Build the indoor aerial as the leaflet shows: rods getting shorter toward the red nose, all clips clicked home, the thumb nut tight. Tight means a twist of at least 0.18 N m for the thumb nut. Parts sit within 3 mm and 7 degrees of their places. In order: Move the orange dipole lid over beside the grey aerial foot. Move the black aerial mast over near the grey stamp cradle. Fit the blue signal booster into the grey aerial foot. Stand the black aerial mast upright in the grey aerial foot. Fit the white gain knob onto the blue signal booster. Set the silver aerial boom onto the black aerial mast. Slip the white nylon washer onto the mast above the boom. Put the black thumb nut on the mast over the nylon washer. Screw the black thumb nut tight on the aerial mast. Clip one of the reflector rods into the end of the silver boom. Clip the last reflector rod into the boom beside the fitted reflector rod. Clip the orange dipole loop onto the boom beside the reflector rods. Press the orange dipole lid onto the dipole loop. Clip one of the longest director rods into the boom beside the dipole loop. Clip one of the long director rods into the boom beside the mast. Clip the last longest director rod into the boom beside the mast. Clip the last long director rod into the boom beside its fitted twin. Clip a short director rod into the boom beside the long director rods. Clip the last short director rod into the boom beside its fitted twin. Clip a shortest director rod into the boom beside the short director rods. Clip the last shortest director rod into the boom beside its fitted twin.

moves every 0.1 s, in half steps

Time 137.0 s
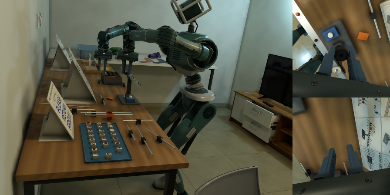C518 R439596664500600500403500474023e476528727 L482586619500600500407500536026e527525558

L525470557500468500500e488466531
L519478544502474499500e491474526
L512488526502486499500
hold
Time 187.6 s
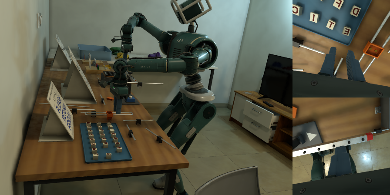C518 R474582674500600500475500597000e487512745 L479613529500600500455500590022e553550536

hold
hold
B500500499
B502501491
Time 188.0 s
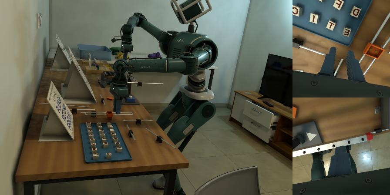C518 R474582674500600500475500597000e487512745 L479614530500600500456500590022e553550536

B506503476
B511506459
L498502501 B515508445
B518509435
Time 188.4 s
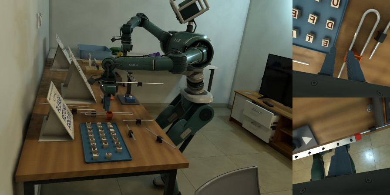C518 R472582682500600500485500599000e493512752 L462614538500600500465500594022e536550536

B519509429
B519509429
B517508435
B514507445
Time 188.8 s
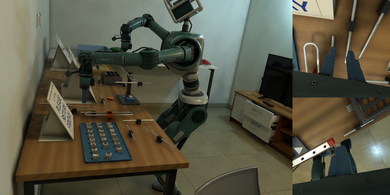C518 R471582697500600500505500600000e506512762 L432614558500600500485500599022e505550542

B510505459
B506503475
hold
hold
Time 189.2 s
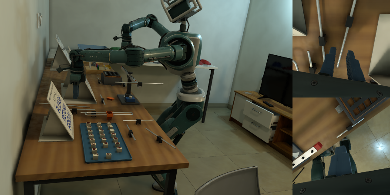C518 R472582704500600500514500599000e512512765 L421614569500600500493500600022e492550546

hold
hold
hold
L494482500500500500510
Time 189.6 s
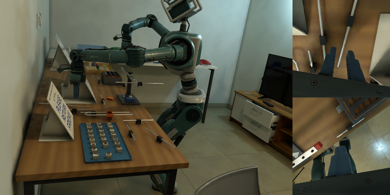C518 R472582704500600500514500599000e512512765 L422614569500600500493500600022e493550546

L487458500
L480432502
L475416501
L471406502
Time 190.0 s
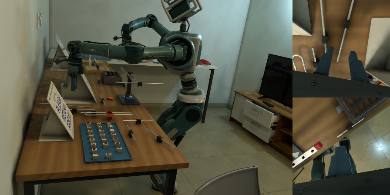C518 R472582704500600500514500599000e512512765 L418601569500600500493500600032e490546548

L470408503
L457424502
L449448503
L461490503
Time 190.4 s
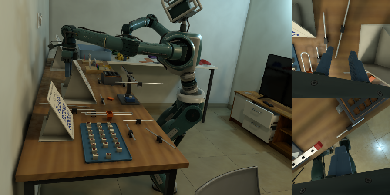C518 R472582704500600500514500599000e512512765 L410585569500600501493499600032e483540558

L482522501
L495526497
hold
hold
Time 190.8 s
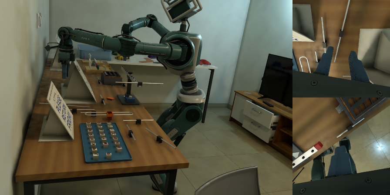C518 R472582704500600500514500599000e512512765 L407588569500600500493500600032e481541561

hold
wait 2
L502500499
hold
hold
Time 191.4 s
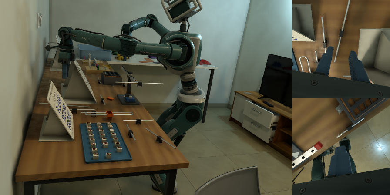C518 R472582704500600500514500599000e512512765 L408588569500600500493500600032e482541560

hold
L500524500e503504497
L501550502
L500570500
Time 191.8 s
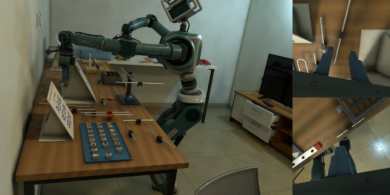C518 R472582704500600500514500599000e512512765 L408595569500600500493500600032e482543560

L501578502
L502580499
L502580499
L500580500
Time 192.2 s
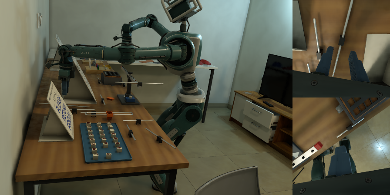C518 R472582704500600500514500599000e512512765 L408612569500600500493500600032e482550560

L501580502
L500570500
L500558500e494520514
L500538500
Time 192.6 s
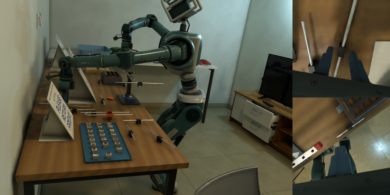C518 R472582704500600500514500599000e512512765 L408625569500600500493500600032e481557563

L500522500
L500510500
hold
L500500500
L500500500500500500468
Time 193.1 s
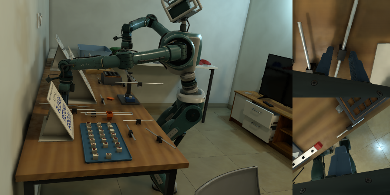C518 R472582704500600500514500599000e511512765 L408627569500600500493500600032e481558564

hold
hold
hold
hold
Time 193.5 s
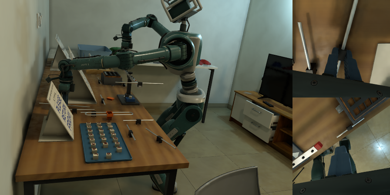C518 R472582704500600500514500599000e511512765 L408627569500600500493500600014e481558564

hold
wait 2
L511480495
L525458493
L548438499
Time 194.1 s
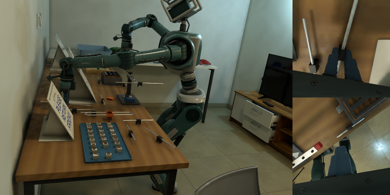C518 R472582704500600500514500599000e511512765 L410623569500600500493500600013e483556559

L567430516
L577424529501498502500
L580426539
L583430542501498502500e548468451
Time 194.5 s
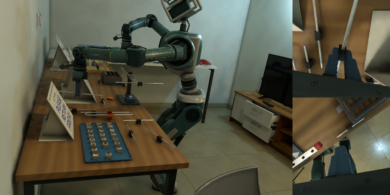C518 R472582704500600500514500599000e511512765 L425609574498600499492500600013e495549544

L584436546
L587440548500496500500
L587442549
L589446549502498499500
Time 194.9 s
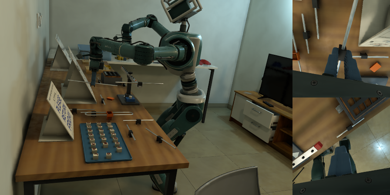C518 R472582704500600500514500599000e512512765 L443596583497600499490501600013e503545537

L589448549502498501500
L587452554501496502500
L587456562501496502500e504482499
L585462569501496502500e490478509
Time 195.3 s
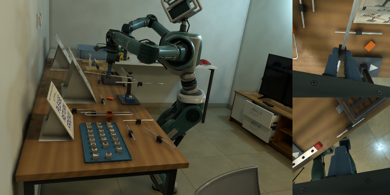C518 R472582704500600500514500599000e512512765 L461586594494600499488500599013e507542534

L579468577501494502500e476476517
L567474587501492504500
L543474591500492506500
L490474580500492506500
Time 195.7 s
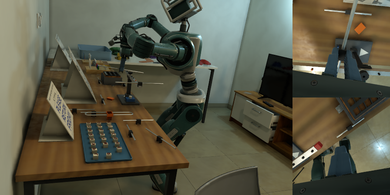C518 R472582704500600500514500599000e512512765 L475580611490599498483500599013e499537541

L441476563500492506500
L426482540499492504500
L440490522499496504500
L465494508501498504500
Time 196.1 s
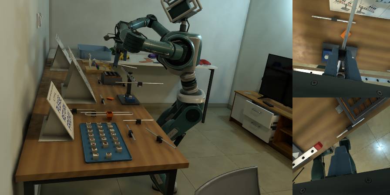C518 R472582704500600500514500599000e512512765 L463576621487599496478501598013e489534551

hold
L498500501
hold
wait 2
B499501500
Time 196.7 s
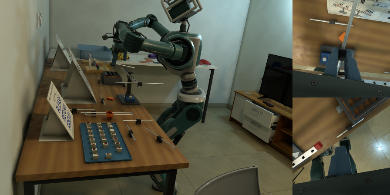C518 R472582704500600500514500599000e512512765 L461576621486599497478500598013e489534551

B498504500
B496510500
B494515500
B492520500
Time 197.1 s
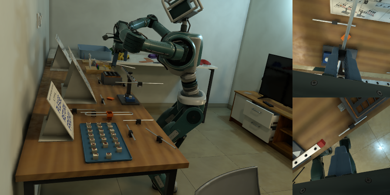C518 R473582700500600500514500599000e513512762 L462576617486599497478500598013e490534548

B490525500
B488529500
B487532500
B486534500
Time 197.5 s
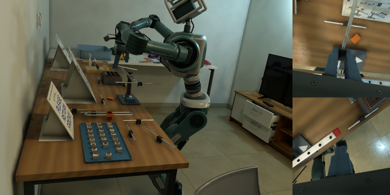C518 R477582688500600500514500599000e516512750 L466576605486599497478500598013e493534536

B485536500
B485537500
B485538500
B485538500
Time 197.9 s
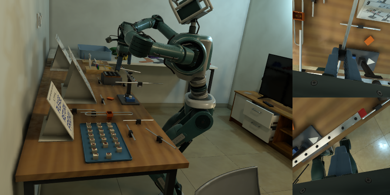C518 R481582674500600500514500599000e521512734 L470576591486599497478500598013e498534520

B485537500
B485535500
B486533500
B488530500
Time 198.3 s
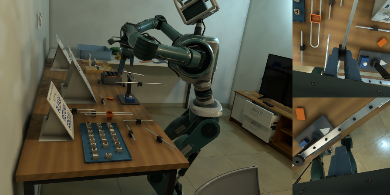C518 R487582657500600500514500599000e526512718 L476576574486599497478500598013e503534504

B490526500
B491522500
B493517500
B495512500
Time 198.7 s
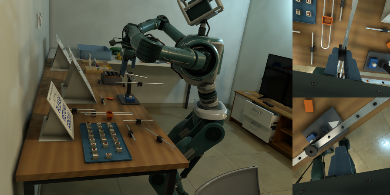C518 R490582647500600500514500599000e529512708 L479576564486599497478500598013e506534494

B497507501
hold
hold
hold
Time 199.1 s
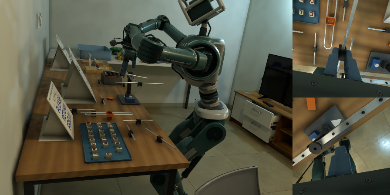C518 R490582645500600500513500599000e529512706 L479576562486599497478500598013e507534492

hold
hold
R489500520500492500500 L515502514
R476500540500482500500 L532504532501498502500
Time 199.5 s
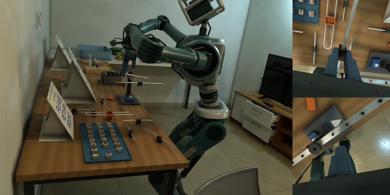C518 R489582646500600500511500599000e530513707 L480576563486599497478500597013e506534493

R462502563500472500500 L553506553499496504500
R455502576500466500500 L567506566499494504500
R451502581499462498500 L575512572499494504500
R453502581501464498500e511518518 L572518568499494502500
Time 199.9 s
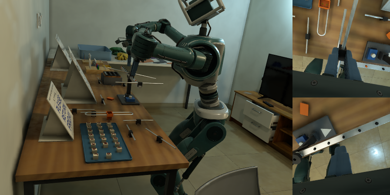C518 R481582661500600499489501599000e533518713 L493578575482598495474500597013e500532503

R459500566502470499500e510510512 L558518554501496502500
R470500548502478501500e507508508 L540514538501498502500
R485500525501486502500e504506505 L520506519
L506502507
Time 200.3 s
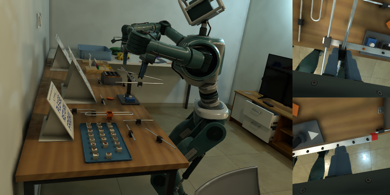C518 R474583672500600500472500596000e535520715 L502581584480598494472500596013e495531514

R500500500500500500500
hold
L500500500
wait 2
L501500502
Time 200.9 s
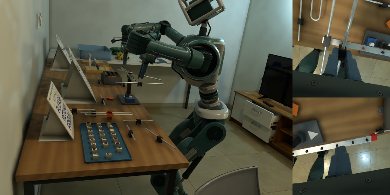C518 R474583672500600500472500596000e535520715 L502581584480598494472500596013e495531514

hold
hold
hold
R499508504500502500500 L496506499
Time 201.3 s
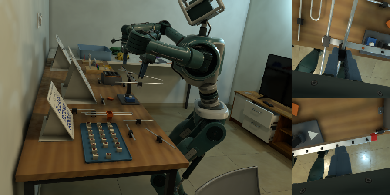C518 R474583672500600500472500596000e535520715 L502581584480598494472500596013e495531515

R498514507 L492514500498500501500
R498520509500504500500 L492518500
R498518509500504500500 L494518502498500501500
R500518506 L496518501498500501500
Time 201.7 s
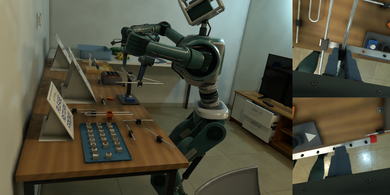C518 R474586674500600500474500597000e535522715 L500585584480598493472501596013e495532515

R499518504500502500500 L498520501
R501518502 L498518501
R500514500 L498514501
R500510500 L498506499
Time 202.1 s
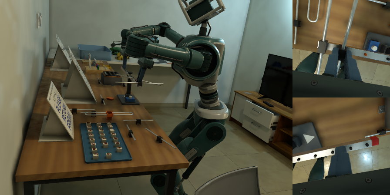C518 R474590674500600500475500597000e535523716 L500588584480598493472502596013e494534515

R500506500 L493502498
R500504500 L493502498503500495500
L496502499503498489500
R500502500 L496504499504500484500
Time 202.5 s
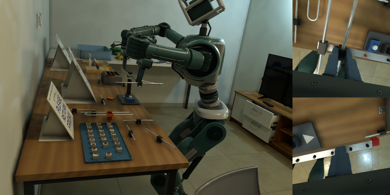C518 R474590674500600500475500597000e534524716 L499588584486599494472502596013e495536514

L496506499505500482500
L498508499507500481500
L498508499505500482500
L498506501503500489500
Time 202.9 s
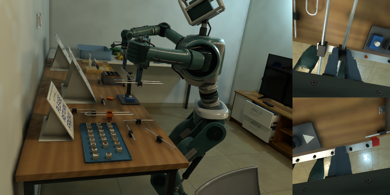C518 R474590674500600500475500597000e534524716 L499589584499600498473502596013e495539511

Le501498498
hold
hold
R500504500 L500510500
R500506500 L500516500
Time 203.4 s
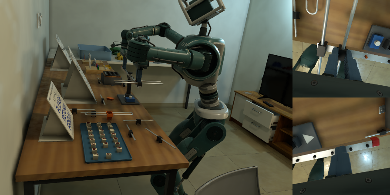C518 R474590674500600500475500597000e534524716 L499589584500600498472501596013e496539510

R500508500 L500522500
R498510501 L500528500
L498530501
R498512501 L498534501
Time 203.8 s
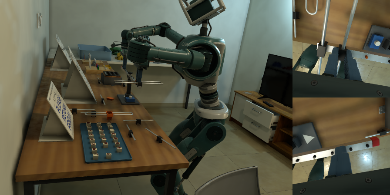C518 R474590674499600500475500597000e534524716 L499590584499600499472501596013e496539510

hold
L498532501
R498510501 L498524501
R500506500 L498516501
R500504500 L498510501
R500502500 L498504501
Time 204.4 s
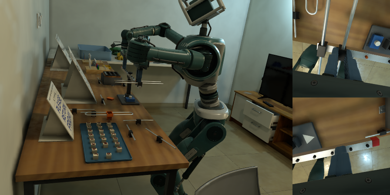C518 R474590674500600500475500597000e534524716 L499590584499600499473501596013e496539510

L498502501
hold
hold
L500502500499500498510
L500502500499500498509
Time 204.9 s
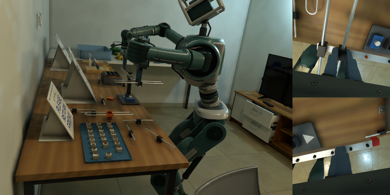C518 R474590674500600500475500597000e534524716 L499590584500600499472501596018e496539510

hold
L500502500
hold
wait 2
L502478499
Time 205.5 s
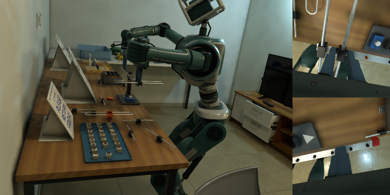C518 R474590674500600500475500597000e534524716 L499590584500600498473502596022e496539510

L504456493500500500536
L518456468500498500500
L526470438
L495486420502498501500
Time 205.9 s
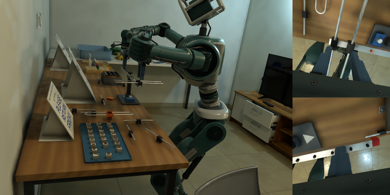C518 R474590674500600500475500597000e534524716 L502583580500600499472501596037e499536504

L453498418
L424506420500498500500
L414508427e537510454
L411518437e526508469
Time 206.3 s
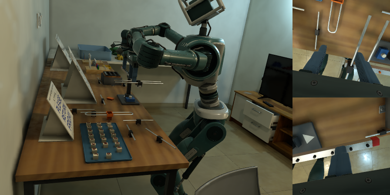C518 R474590674500600500475500597000e534524716 L490582561500600500471500596058e509539490

Re499496498 L410530443
L424556454
L441580463
L455596474
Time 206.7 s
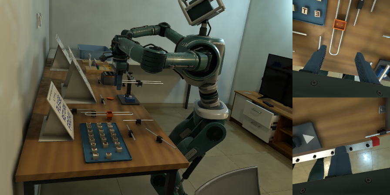C518 R474590674500600500475500597000e534523716 L474593551501600500471500596058e511543487

L462596478
L475580485
L485558492501498502500
L493532498
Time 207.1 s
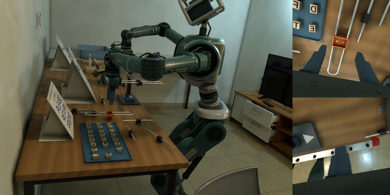C518 R474590674500600500475500597000e534523716 L468609548500600500470500595058e511550487

hold
hold
hold
L501512498
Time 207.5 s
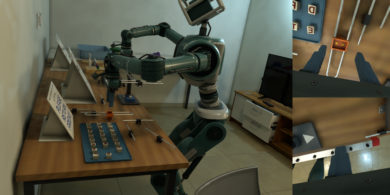C518 R474590674500600500475500597000e534523716 L468611548500600500470500595058e511551487

L503528497500502500500
L503544497
L503550497
L502544499
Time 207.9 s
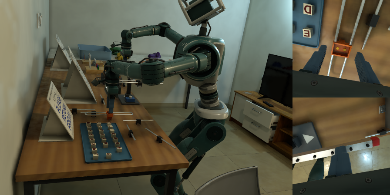C518 R474590674500600500475500597000e534523716 L468620547500600500471500596058e512554487

L500534500
L501524502
L500518500
L500510500
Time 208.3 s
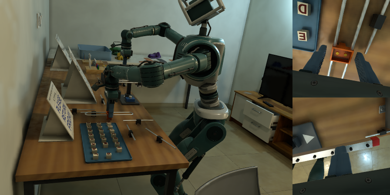C518 R474590674500600500475500597000e534523716 L468625547500600500471500596058e512556487

hold
hold
L500500500500500500460
L500500500500500500460
L500500500500500500460
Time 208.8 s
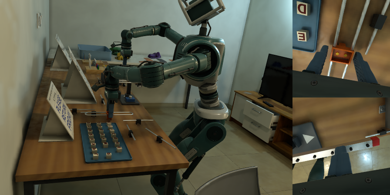C518 R474590674500600500475500597000e534523716 L468625547500600500471500596048e512556487

L500500500500500500460
L500500500500500500460
hold
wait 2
L500480500e501484496
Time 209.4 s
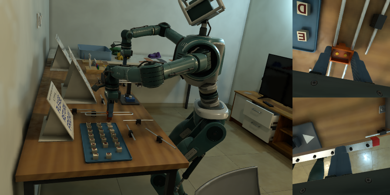C518 R474590674500600500475500597000e534523716 L468625547500600500471500596039e512556487

L500454500
L498426501
L501408502
L502396506
